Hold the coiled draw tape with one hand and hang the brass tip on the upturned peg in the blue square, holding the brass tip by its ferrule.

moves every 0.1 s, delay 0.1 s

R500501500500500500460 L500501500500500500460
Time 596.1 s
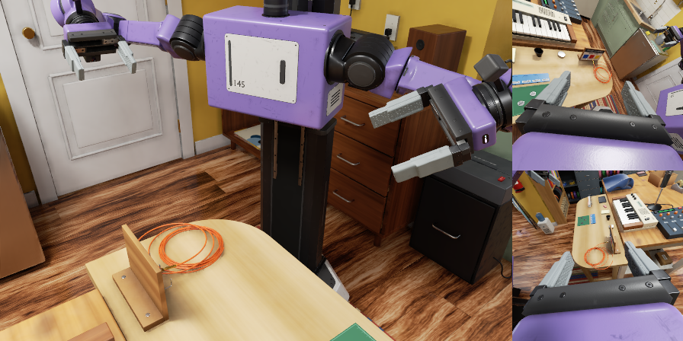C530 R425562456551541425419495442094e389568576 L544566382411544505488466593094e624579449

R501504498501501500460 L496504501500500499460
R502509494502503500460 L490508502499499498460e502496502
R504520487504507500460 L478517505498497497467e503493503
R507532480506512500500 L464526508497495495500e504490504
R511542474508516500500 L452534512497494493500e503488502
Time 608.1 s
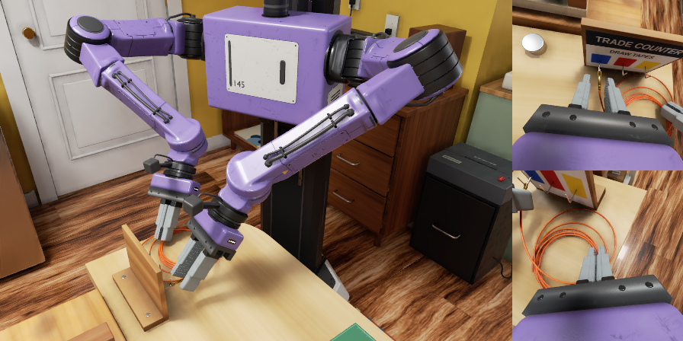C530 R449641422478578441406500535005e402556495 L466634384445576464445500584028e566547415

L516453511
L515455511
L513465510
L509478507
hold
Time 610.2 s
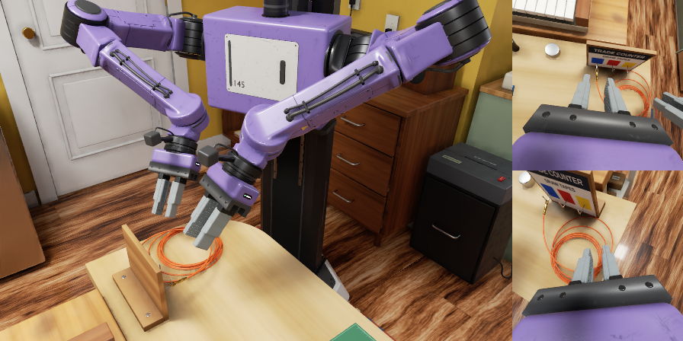C530 R451628425479578441406500534020e400547500 L473615389445576465445500584028e576536421

R503481508
hold
hold
hold
hold
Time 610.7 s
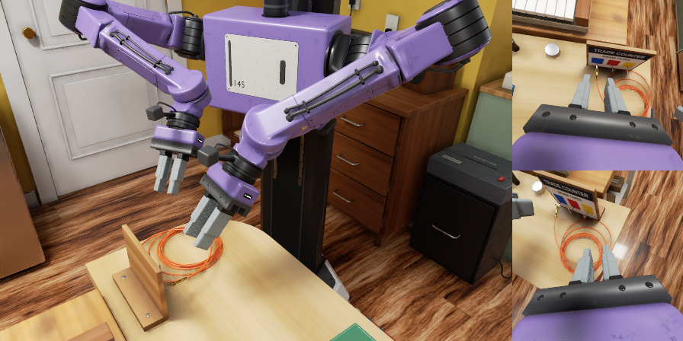C530 R452617429478578441406500534020e399542504 L473615389445576464445500584028e576536421

hold
hold
hold
hold
hold
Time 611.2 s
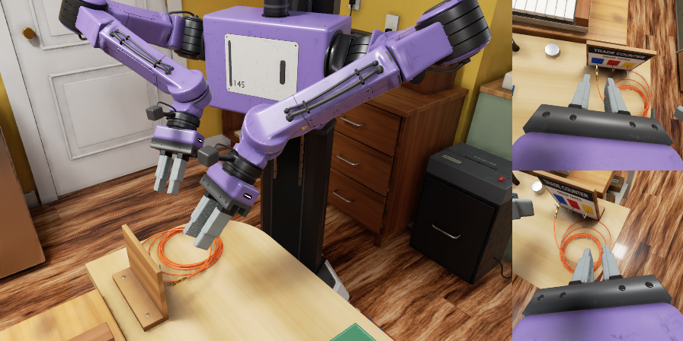C530 R452617429478578441406500535020e399542504 L473615389445576464445500584028e576536421

hold
hold
hold
hold
hold
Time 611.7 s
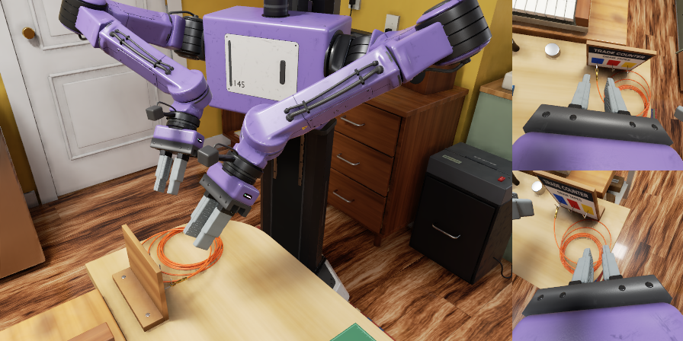C530 R452617429478578441406500535020e399542504 L473615389445576464445500584028e576536421

done
